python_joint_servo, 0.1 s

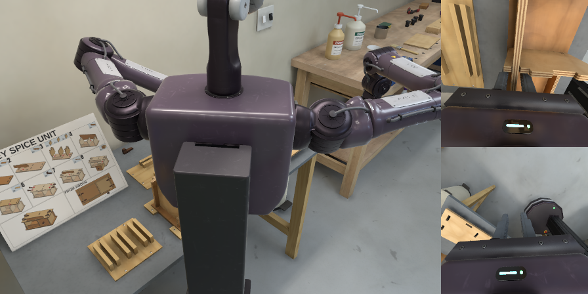R joints 122 75 -125 100 -84 7 13, 435 -429 209, 0 0 -100, -98 -18 0, 24. L joints 103 40 -125 124 -62 -7 -49, 353 157 104, 0 1 -100, -62 -78 -1, 24. Torso joints 829. Base. Camera -586 -77 901, 79 11 -60, 12 -99 -1
right.servo_j([2.129, 1.309, -2.189, 1.754, -1.465, 0.118, 0.228])
right.gripper.move(0.024)
left.servo_j([1.797, 0.699, -2.186, 2.172, -1.089, -0.116, -0.852])
left.gripper.move(0.024)
torso.move(0.829)
base.move(0.000, 0.000, 0.000)

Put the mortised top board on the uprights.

right.servo_j([2.127, 1.306, -2.188, 1.750, -1.464, 0.120, 0.236])
right.gripper.move(0.020)
left.servo_j([1.798, 0.700, -2.185, 2.172, -1.090, -0.114, -0.854])
